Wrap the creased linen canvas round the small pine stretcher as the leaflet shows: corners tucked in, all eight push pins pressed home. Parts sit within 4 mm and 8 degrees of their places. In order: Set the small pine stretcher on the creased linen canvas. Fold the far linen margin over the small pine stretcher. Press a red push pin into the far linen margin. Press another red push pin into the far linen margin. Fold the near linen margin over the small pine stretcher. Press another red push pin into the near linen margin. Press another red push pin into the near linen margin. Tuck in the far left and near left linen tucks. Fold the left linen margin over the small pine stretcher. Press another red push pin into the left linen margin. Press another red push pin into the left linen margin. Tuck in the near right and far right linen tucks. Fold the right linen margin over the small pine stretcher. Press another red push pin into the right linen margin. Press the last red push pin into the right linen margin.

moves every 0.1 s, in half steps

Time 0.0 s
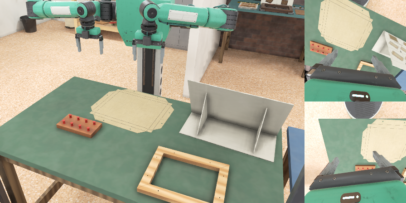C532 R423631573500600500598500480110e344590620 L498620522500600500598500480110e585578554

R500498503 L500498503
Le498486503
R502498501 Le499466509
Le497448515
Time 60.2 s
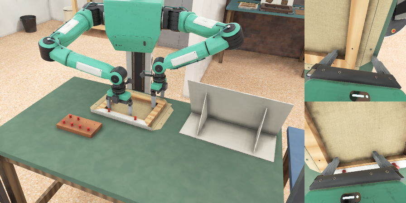C532 R464695528500600499591500459110e377621557 L513695557500600499541501591110e595596552

L503506512
L501514506
L496510495
L494502488
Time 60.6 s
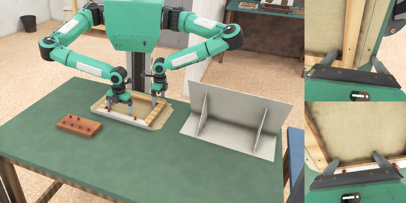C532 R464695528500600499591500459110e377621557 L513696559500600500541500591110e595598552

L494498488
L496492492
L496486495
L496482495
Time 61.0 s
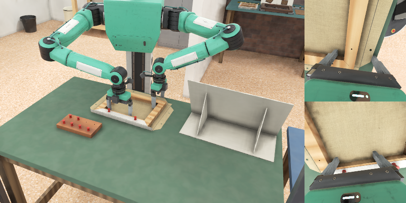C532 R464695528500600499591500459110e377621557 L513695557500600499541501591110e595597552

L495482494e498482499
L495480494
L494478491
L493478490
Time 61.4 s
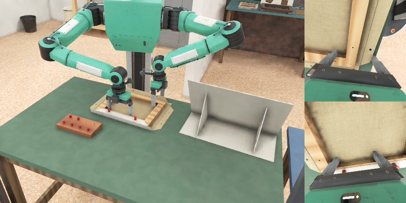C532 R464695528500600499591500459110e378621557 L513692557500600499541501591110e595594552

L492478487
L492478484
L490480480
L488482479
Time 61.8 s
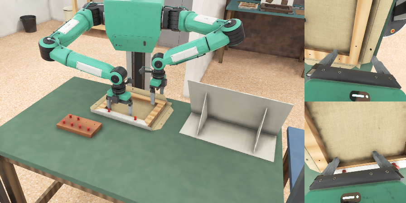C532 R464695528500600499591500459110e378621557 L511688554500600499541500591110e595592552

L488486476
L488488476
L487492473
L487494473
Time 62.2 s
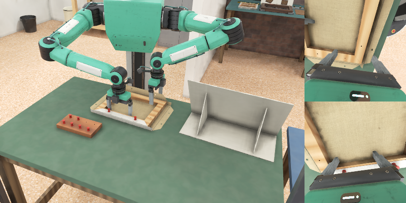C532 R464695528500600499591500459110e378621557 L509685550500600499541501591110e593590551

L486498472
L486502472
L486506475
L488510476
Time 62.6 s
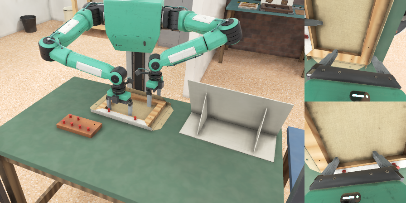C532 R464695528500600499591500459110e378621557 L507686544500600499541501591110e591591549

L490514480e481504489
L490518483
L494520488
L496520492
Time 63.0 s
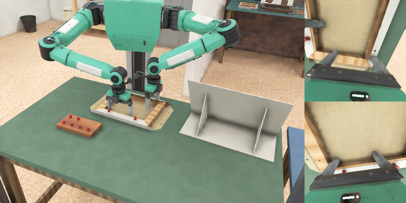C532 R464695528500600499591500459110e378621557 L505689541500600499541501591110e588592548

L496516495
L497512498
hold
hold
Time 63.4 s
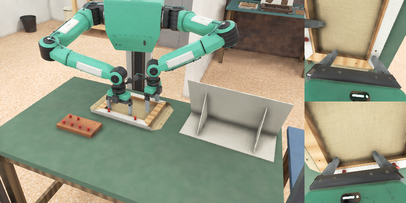C532 R464695528500600499591500459110e378621557 L505691540500600500542500591110e587593547

R498494503
R498474503501500498460
R490442497501500498460
R477422491500498500460
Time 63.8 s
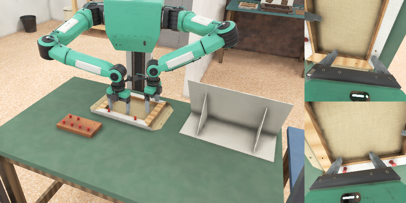C532 R463690527500600499591500459078e376619557 L505691540500600500542500591110e587593547

R452432477500492500460
R421460465502488501465
R403482457501484498500
R395488453501484498500
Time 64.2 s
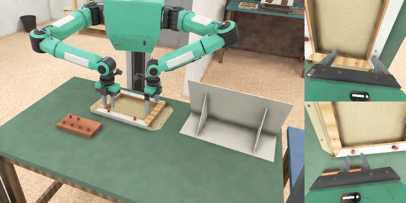C532 R449680521500600499594500467032e366612561 L505691540500600500542500591110e587593547

R395492453500484500500
R397492455500484500500
R397492455500486500500
R403496457499486502500
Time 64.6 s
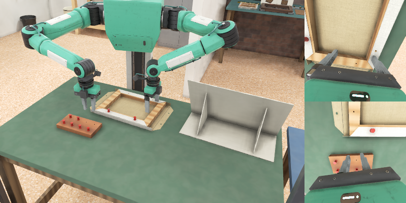C532 R428679511501600500597499478032e355610568 L505691540500600500542500591110e587593547

R428508467499488502500
R457520481
R480526493502498501500
R493524500
